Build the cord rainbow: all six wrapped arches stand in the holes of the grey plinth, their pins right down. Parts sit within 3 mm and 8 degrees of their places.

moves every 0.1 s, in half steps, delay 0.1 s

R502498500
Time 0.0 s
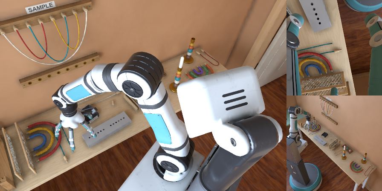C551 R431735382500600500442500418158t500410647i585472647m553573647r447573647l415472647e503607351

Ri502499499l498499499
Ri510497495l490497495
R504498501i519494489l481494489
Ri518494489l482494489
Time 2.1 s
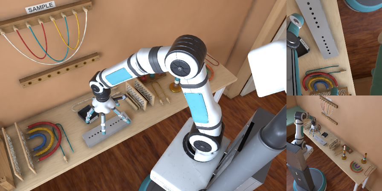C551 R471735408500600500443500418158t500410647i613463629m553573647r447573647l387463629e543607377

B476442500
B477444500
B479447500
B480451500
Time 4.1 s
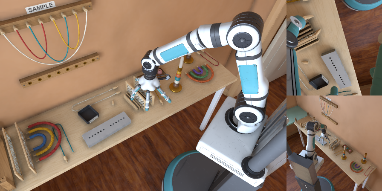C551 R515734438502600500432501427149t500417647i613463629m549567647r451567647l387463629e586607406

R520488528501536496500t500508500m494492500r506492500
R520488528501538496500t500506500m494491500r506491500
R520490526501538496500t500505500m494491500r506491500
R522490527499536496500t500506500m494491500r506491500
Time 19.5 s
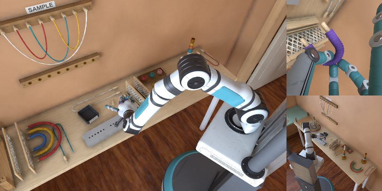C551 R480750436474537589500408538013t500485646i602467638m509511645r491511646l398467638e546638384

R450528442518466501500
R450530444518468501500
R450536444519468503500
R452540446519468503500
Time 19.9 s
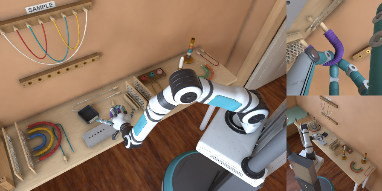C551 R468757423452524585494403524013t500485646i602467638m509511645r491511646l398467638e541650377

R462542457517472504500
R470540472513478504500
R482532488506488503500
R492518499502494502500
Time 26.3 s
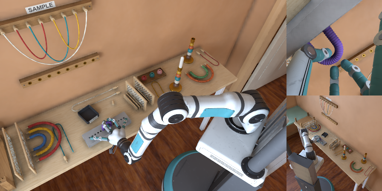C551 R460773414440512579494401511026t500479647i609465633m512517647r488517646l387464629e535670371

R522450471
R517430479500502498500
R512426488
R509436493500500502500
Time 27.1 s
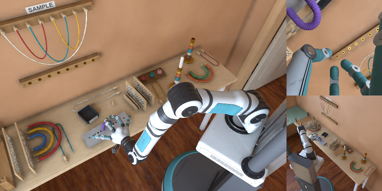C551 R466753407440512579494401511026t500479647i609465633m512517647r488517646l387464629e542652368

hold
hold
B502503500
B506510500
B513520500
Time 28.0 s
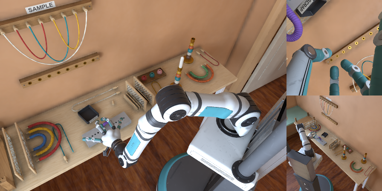C551 R449753400440512579494401511026t500479647i609465633m512517647r488517646l387464629e522652361

B535552500
B535552500
B534551499
B532547499
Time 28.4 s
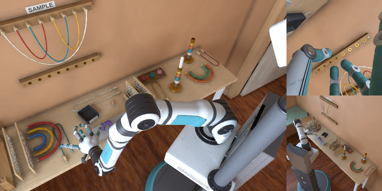C551 R423753390440512579494401511026t500479647i609465633m512517647r488517646l387464629e496652351

B528542500
B522534500
B516525500
B510515500
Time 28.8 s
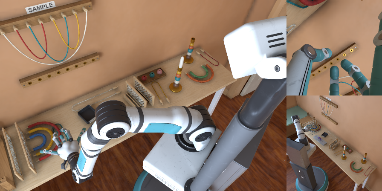C551 R404754383440512579494401511026t500479647i609465633m512517647r488517646l387464629e479651344

B504506500
hold
hold
hold
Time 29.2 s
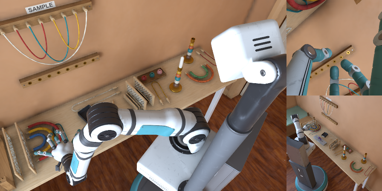C551 R402753382440512579494401511026t500479647i609465633m512517647r488517646l387464629e478651343

hold
hold
hold
hold
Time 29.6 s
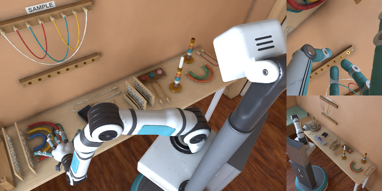C551 R401753382440512579494401511026t500479647i609465633m512517647r488517646l387464629e477652343

R498500502494504501500t500502500m499499500r501499500
R493502505488510502500t500503499i503499497m498498499
R489506506482514502500i502499498r501498499l502501502
R485508508476518503500t500501500i504498496m499500500r500499500l500500499
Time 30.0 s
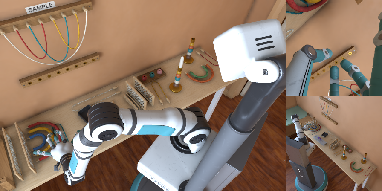C551 R400754383444517581495402517023t500481646i609465633m511516646r489516646l387464629e477651344

R483508508472522504500t500499500l500500499
R483506508472522504500
R483508510470522504500i504499496
R484508512471522506500l500500501
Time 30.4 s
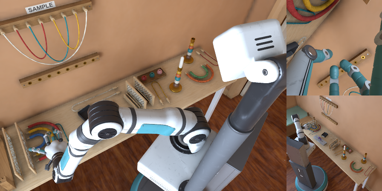C551 R396757384456532584502407537023t500481646i610464631m511516647r488516646l388464629e477651346

R484506512471522506500
R483506510470522504500l500500501
R483508510472522504500
R484510512473522506500
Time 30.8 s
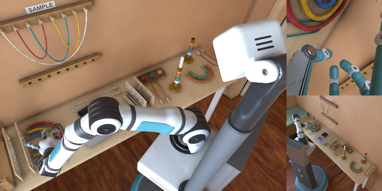C551 R392760387469549581514418555023t500481646i611464631m511516647r488516646l388464630e476651350

R484508512471522506500l499499499
R484506514471522506500
R484508514473522506500
R486508514473522506500l499500499
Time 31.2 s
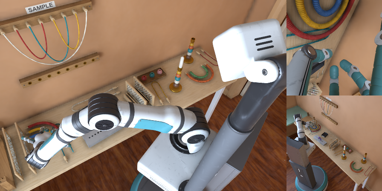C551 R388763389480565573527432568023t500481646i611464631m511516647r488516646l388463630e475653355

R486508512471522506500
R484508514471522506500
R484510514471522508500
R484508514471522508500
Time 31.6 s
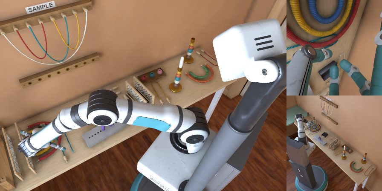C551 R384766392489579560542449575023t500481646i611464631m511516647r488516646l389464631e473655360

R484508514473520506500
R486510514473520506500
R486510514471522508500
R486508514471522508500
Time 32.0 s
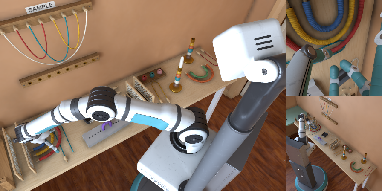C551 R380768394493590544557467576023t500481646i611464631m511516647r488516646l389464631e472659367

R486510514471520508500
R486510514471520508500
R488512514471522506500
R488512516471522506500
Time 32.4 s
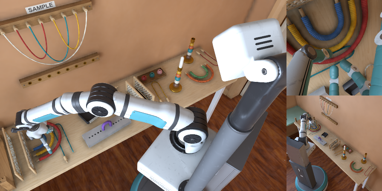C551 R376771396494597524570487570023t500481646i611464631m511516647r488516646l389464631e470664374

R488514516471522508500
R488514514471520508500
R490522514471520508500
R490526514473518508500
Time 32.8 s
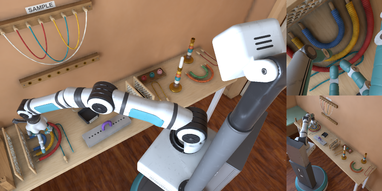C551 R373775399491600503581505559023t500481646i611464631m511516647r488516646l389464631e470670382

R495524509482512504500
R501518504492506503500
R502510500
hold
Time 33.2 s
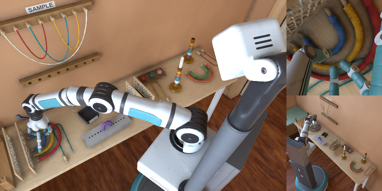C551 R371781400488599493585514551023t500481646i611464631m511516647r488516646l389464631e469675384

hold
R504496501
hold
R504498499
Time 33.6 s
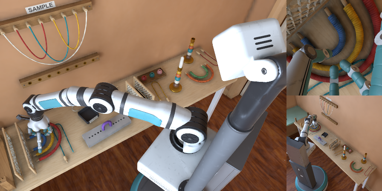C551 R371781400488599493585514551023t500481646i611464631m511516647r488516646l389464631e469675384

R506512497
R505526495502502500500
R506532497
R504530499
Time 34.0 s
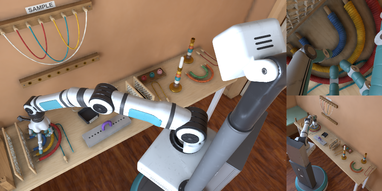C551 R372785399488599494585513551023t500481646i611464631m511516647r488516646l389464631e469678384

R502524502
R502520500
R504514499
R502508500
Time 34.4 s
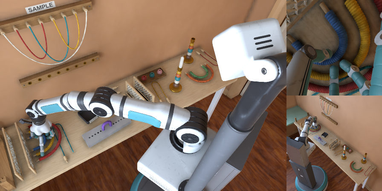C551 R372791399488599494585513551023t500481646i611464631m511516647r489516646l389464631e469682384

R504506499m500499500
hold
Rm501500500r500501501
Rt500503500i502499498m499498500r501499501
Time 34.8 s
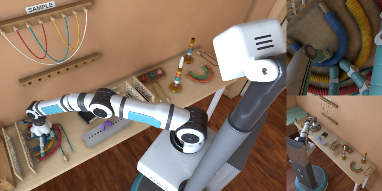C551 R372791399489599494585513551021t500481646i611464631m511515646r489514646l389464631e469683384

Rt500504501m498497501r502498501
Rm498497501r503497501
Rt500505500m497497500r503497500
Rt500502500m497496500r503496500
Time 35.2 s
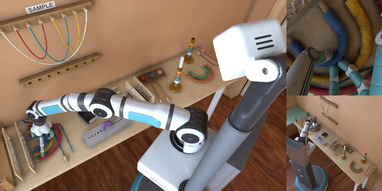C551 R372791400488599494585513551013t500484648i611464631m509511647r491511647l389464631e469683384

Rt500503498m499499499r501499499
Rt500505497i499500500m498498498r502497498l501500500
Ri498501502r502498498l502501502
Ri497501502l503501502
Ri499501501l501500501
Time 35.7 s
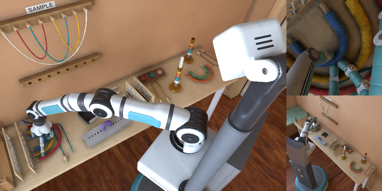C551 R372791400488599494585513551012t500485647i608465634m508511646r492511646l392465634e469683384

R504498499
R504488499i496501503l503501503
R504474499i497501503l502501501
R502456502
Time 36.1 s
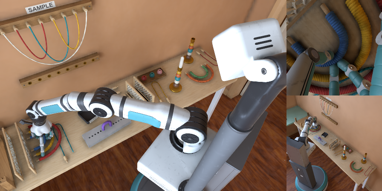C551 R372789399488599494585513551012t500485647i605466636m508511646r492511647l394466636e469681384

R502448502t500504498i498501501l501500500
R504448499i500500499l504501502
R504462499i500500499
R502480500i498500501
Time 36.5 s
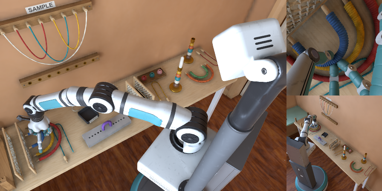C551 R372779399488599494585513551012t500485647i604466636m508511646r492511647l398467637e470673384

hold
hold
hold
B497497500
B488489500
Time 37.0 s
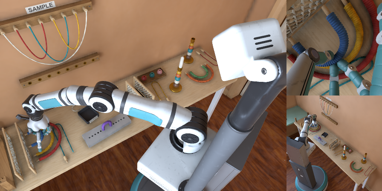C551 R372779399488599494585513551012t500485647i602467638m508511646r492511647l399467638e470673384

B477479500
B467470500
B461465500
B461465500
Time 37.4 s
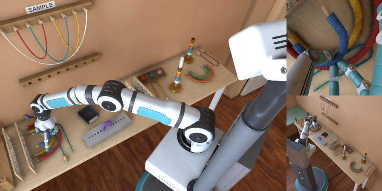C551 R387779401488599494585513551012t500485647i602467638m508511646r492511647l399467638e488672386

B466469500
B475477500
B486487500
hold
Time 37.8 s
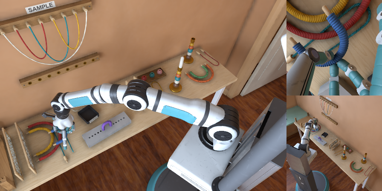C551 R406779404488599494585513551012t500485647i602467638m508511646r492511647l399467638e503674388

Rr501497498
hold
hold
hold
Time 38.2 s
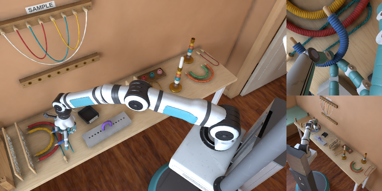C551 R405780404489599494585513551012t500485647i602467638m508511646r492511646l399467638e503673388

hold
hold
hold
R506478501504498499500
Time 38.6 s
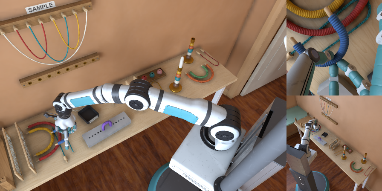C551 R405779404488599494585513551012t500485647i602467638m508511646r491511646l399467638e503673388

R512456500510494499500
R518438500518488496500
R526434500523484493500
R531434502527482492500
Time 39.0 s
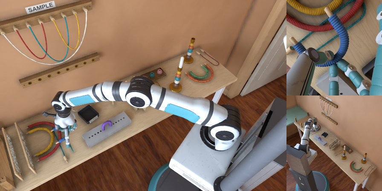C551 R409768404491599505581504558012t500485647i601467638m508511646r491510646l399467638e505661385

R535436503529480492500
R535436501531478494500
R536436501531478494500m499497499r502498499
R536436501531480492500
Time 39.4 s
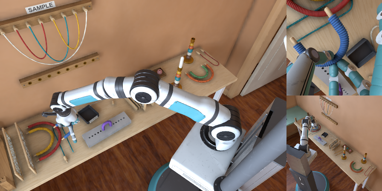C551 R415756405493597524572488569012t500485647i601467638m508511646r491510646l399467638e511646378

R537438503531480492500
R536438501529480492500
R536438501529480494500
R537438503531480494500
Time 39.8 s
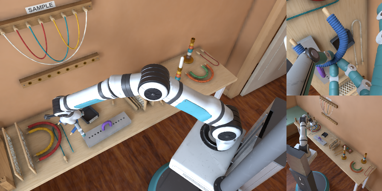C551 R422742406492589544559469574012t500485647i601467638m508510646r492511646l399467638e518635373

R538440501531480492500
R538440501531480492500
R539440503531480494500
R539440505529480494500
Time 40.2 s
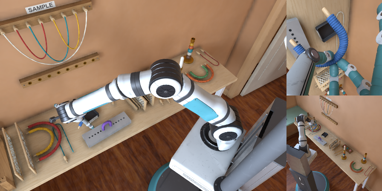C551 R430729407488577563546448572011t500485647i601467638m508510646r492511646l399467638e526625369

R539440503529480494500
R539440503531480494500
R539442503531480494500
R539442503529480494500
